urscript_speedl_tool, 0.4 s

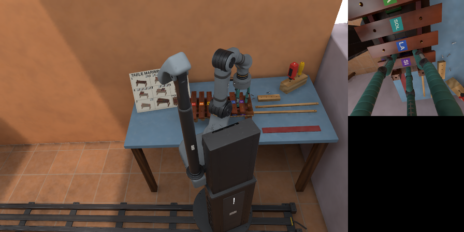R 252 1128 1118, -1 100 0, -44 0 90, 54. Base. Camera 1329, -11 73 68, 99 15 0

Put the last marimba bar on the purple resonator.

speedl(in_tool([-0.001, -0.001, -0.082, 0.00, 0.00, 0.00]), a=5)
rq_move(146)
set_base([0.000, 0.000, 0.000])
